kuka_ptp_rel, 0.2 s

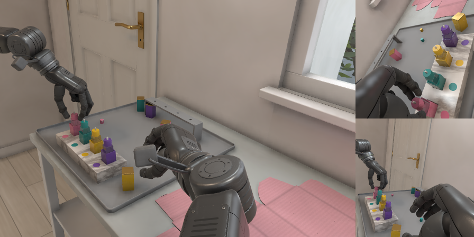R joints 57 78 -54 114 148 -38 -41, 431 -184 158, -9 71 -70, 66 57 50, 36, tips 15 21 124, 21 72 125, 4 72 125, -12 73 122, -28 75 109. L joints 96 66 -87 123 77 -56 20, 456 195 95, -1 1 -100, -76 65 1, 24, tips 15 -27 124, 24 -66 126, 6 -67 125, -10 -41 64, -22 -40 57. Torso joints 185. Base. Camera 149 -551 472, 62 65 -44, 74 -67 5

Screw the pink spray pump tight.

R: GRIP(36.6)
L: PTP_REL {A1 -0.72, A2 -2.83, A3 0.46, A4 4.58, A5 -13.42, A6 -10.64, A7 27.43}
L: GRIP(24.1)
L: SET_ring({ring_x 0.1, ring_y 0.3, ring_z 1.2})
